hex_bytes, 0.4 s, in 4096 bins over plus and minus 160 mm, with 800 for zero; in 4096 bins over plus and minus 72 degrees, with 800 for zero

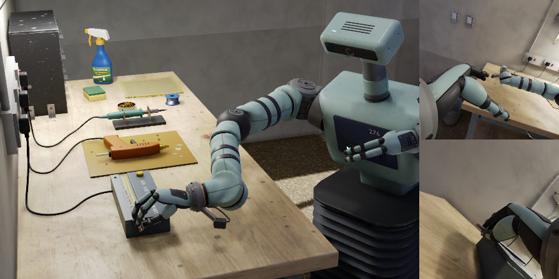R -154 622 1063, -74 64 -21, -62 -77 -18, 0, tips 12 33 103, 18 44 105, 3 46 106. L 313 487 1125, -69 46 56, 66 9 74, 81, tips 13 10 103, 18 -89 104, 3 -89 105. Camera 1551, -1 38 93, 100 1 0

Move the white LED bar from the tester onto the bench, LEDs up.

8038417C8800800800FFF80A8467D57FF7BC7D88047CA7D9800800800800800800000800800800800800800800800800
